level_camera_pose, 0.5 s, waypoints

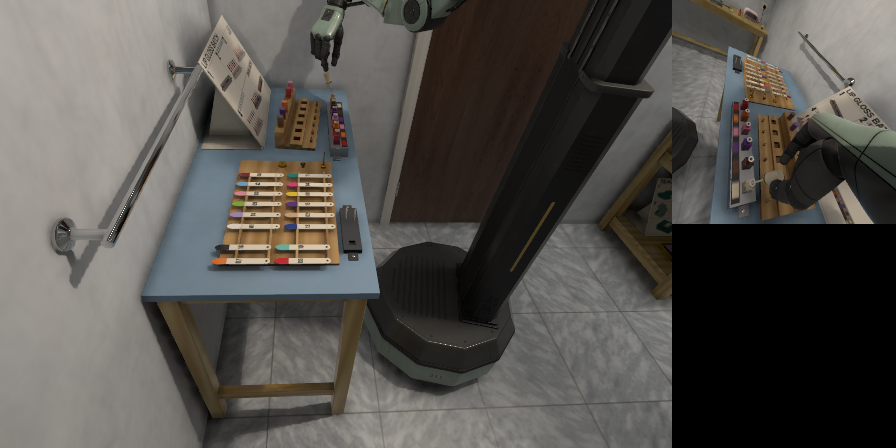R 9 478 1264, 6 100 1, -56 5 -83, 15, tips 19 33 149, 20 80 151, 8 52 89, -14 49 80. Base. Camera 1415, 4 69 72, 100 -6 0
R502619566506600501444505417015t500500500i500500500m500500500r500500500 B500500500

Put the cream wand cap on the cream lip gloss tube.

R497621566535593493416528453015t500500501i500501500m500500499
